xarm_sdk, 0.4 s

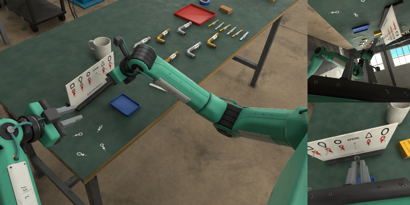R 767 -290 100, 69 -1 -72, -2 -100 -1, 7. L 683 -45 177, -5 -91 -40, 88 -23 41, 24. Camera 215 278 761, 38 -60 -71, -82 -56 4
right.set_servo_cartesian([766.8, -290.3, 100.1, -179.5, -43.6, -1.3])
right.set_gripper_position(58)
left.set_servo_cartesian([682.6, -44.6, 176.8, 134.3, 54.8, 35.7])
left.set_gripper_position(182)

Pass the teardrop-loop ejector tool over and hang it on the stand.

right.set_servo_cartesian([772.8, -290.5, 99.0, -179.1, -43.7, -1.7])
right.set_gripper_position(60)
left.set_servo_cartesian([681.1, -42.5, 177.1, 134.3, 54.8, 35.6])
